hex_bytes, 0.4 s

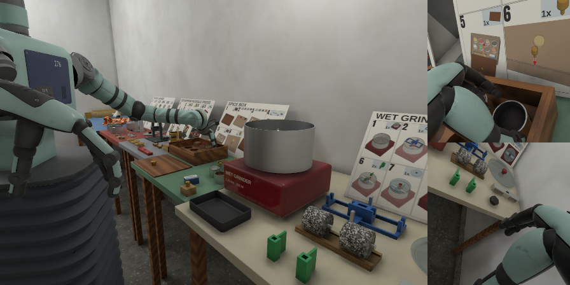R -159 103 228, 0 100 0, 99 0 10, 81, tips 13 -10 103, 18 89 104, 3 90 105. L 5 305 1132, 37 93 -2, -5 0 -100, 34, tips 13 -7 104, 13 -71 105, 6 -37 61. Base. Camera 364, -1 24 97, 100 2 0

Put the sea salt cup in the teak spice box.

8008008008008008000008008008008008008008008008008A79C66707737469A48277FF8348007FF7DD80080080C80B800800800
